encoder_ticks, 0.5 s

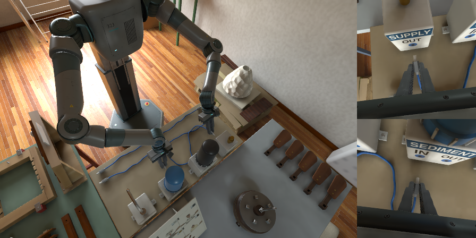R joints 73 33 -104 88 -121 63 72, 678 -219 25, 25 -7 -97, -10 -99 4, 16. L joints 62 29 -84 86 -136 65 58, 728 144 44, 42 -5 -91, -11 -99 0, 16. Torso joints 820. Base. Camera 901 -400 1017, -33 40 -85, 70 72 6
2880,2429,864,3052,672,2770,2869,16,2749,2381,1089,3028,504,2791,2708,16,820,0,0,2048

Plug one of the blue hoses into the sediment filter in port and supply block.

2911,2368,800,3092,533,2891,2988,8,2750,2381,1089,3029,504,2792,2708,0,820,0,0,2048
